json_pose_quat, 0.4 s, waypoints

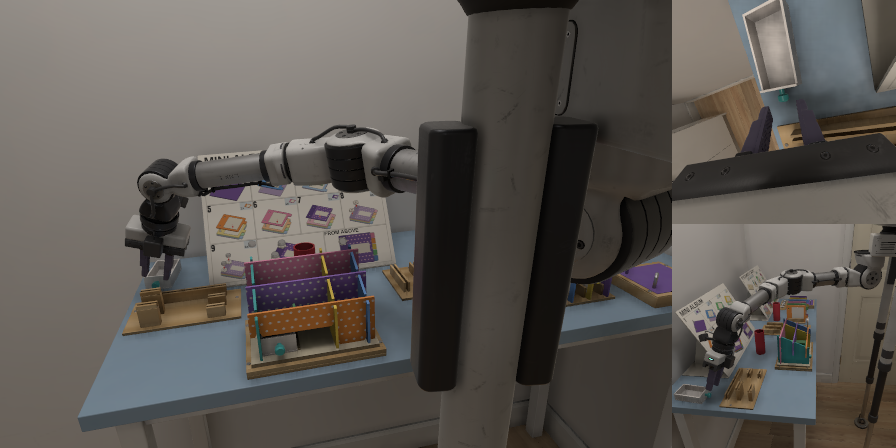R 706 604 56, 26 30 -92, 6 -95 -29, 32. Base. Camera -127 257 443, 94 -4 -34, -6 -100 -5
{"arm": {"position": [0.706, 0.604, 0.056], "rotation": [0.152, -0.979, -0.011, -0.133], "gripper": 0.032}, "base": [0.000, 0.000, 0.000]}

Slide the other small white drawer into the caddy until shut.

{"arm": {"position": [0.715, 0.616, 0.018], "rotation": [0.151, -0.980, -0.011, -0.132]}}
